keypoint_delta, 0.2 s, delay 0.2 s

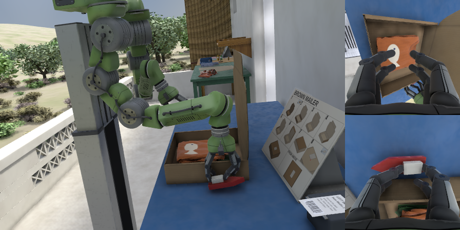R 122 492 941, 0 100 0, -99 0 14, 34, tips 19 -3 144, 18 47 152, -18 34 146, -18 -34 147. L 3 358 1270, 47 88 -5, 88 -47 -9, 30, tips 18 23 147, 18 -23 146, -18 -23 146, -18 23 146. Base. Camera 544, -3 26 96, 99 12 0

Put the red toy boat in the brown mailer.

R503486500478502503507499498t500514492i500477499m500501500r500499500 L500500500496502500504498499t500500500i500500500m500500500r500500500
